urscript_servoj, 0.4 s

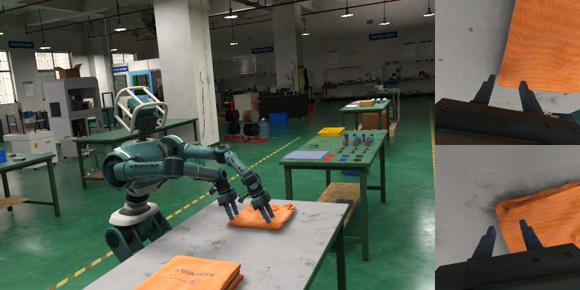R joints 95 4 -111 88 -98 63 -92, 472 64 858, 25 10 -96, -1 99 10, 47. L joints 88 4 -107 50 77 -67 54, 657 63 860, 37 13 -92, -4 99 12, 47. Torso joints 362. Base. Camera 1299 -1587 1512, -46 87 -16, 89 46 -9
servoj([1.6647, 0.0757, -1.9336, 1.5349, -1.7173, 1.0935, -1.6085]) # right
rq_move(146) # right
servoj([1.5357, 0.0618, -1.8630, 0.8643, 1.3455, -1.1696, 0.9342]) # left
rq_move(147) # left
set_torso([0.362])
set_base([0.000, 0.000, 0.0000])

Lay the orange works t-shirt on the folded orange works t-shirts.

servoj([1.6181, 0.0864, -1.9616, 1.5241, -1.7586, 1.0421, -1.6141]) # right
servoj([1.5009, 0.0047, -1.9216, 0.7751, 1.3677, -1.1309, 0.9276]) # left
